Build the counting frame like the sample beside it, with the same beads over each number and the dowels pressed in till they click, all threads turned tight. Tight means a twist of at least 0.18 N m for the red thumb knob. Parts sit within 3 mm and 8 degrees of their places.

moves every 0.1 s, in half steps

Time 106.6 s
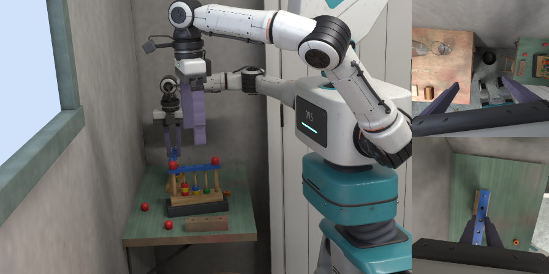C517 R463662732500600501600500495025e538595725 L489589547500600500480500598128e555537516

hold
hold
R500502500502500500517
hold
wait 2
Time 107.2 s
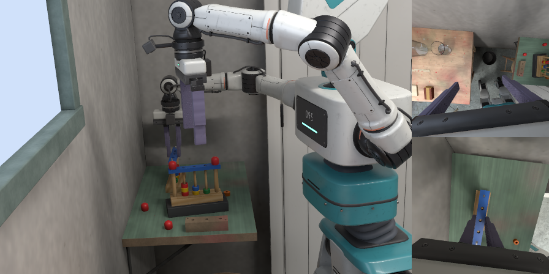C517 R463662732499600500600501495029e538595726 L489589547500600500480500598128e555537516

hold
hold
R500488500
R500464498500496500500
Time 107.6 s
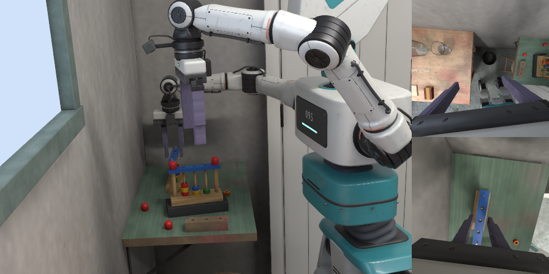C517 R463662732499600501600501495042e538595726 L489589547500600500480500598128e555538516

R494450481502490500500
R481448454504480500500
R469464428506470499500
R463494410508462499500
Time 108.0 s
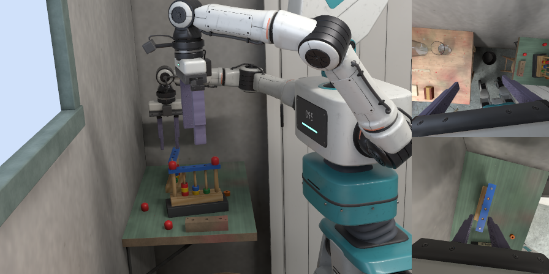C517 R460652725499600503600501507042e534592723 L489589547500600500480500598128e555537516

R460518399510456501500e459488472
R458528397510454503500
R456530397510452505500
R458532397508450505500
